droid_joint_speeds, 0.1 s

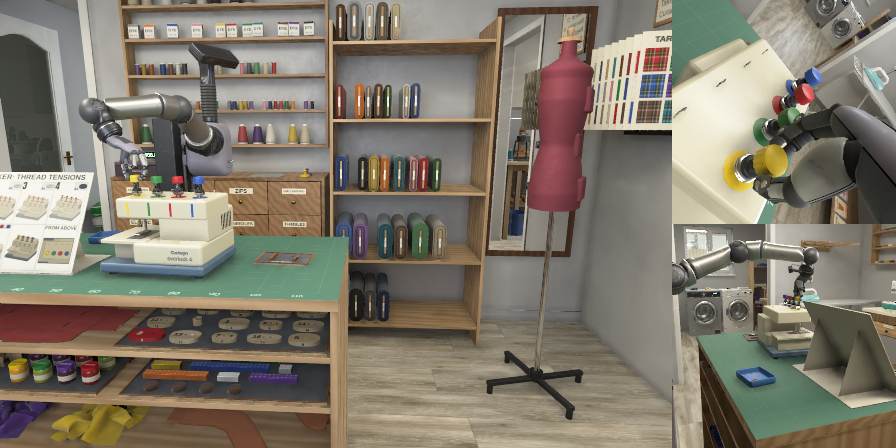R joints 159 62 -122 50 82 -97 -112, 71 -687 261, 0 0 -100, 99 -11 0, 27, tips 12 20 105, 20 59 105, 5 59 106, -8 34 56. Torso joints 792. Base. Camera 722 -1871 388, -7 98 -21, 100 8 0

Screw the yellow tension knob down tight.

[0.04, 0.02, -0.03, -0.03, -0.01, -0.02, -0.02, 0.91, 0.005, 0.036, -0.010, -0.005, -0.017, -0.005, 0.000, -0.017, -0.010, 0.000, 0.000, 0.000, 0.000, 0.000, 0.000, 0.00]
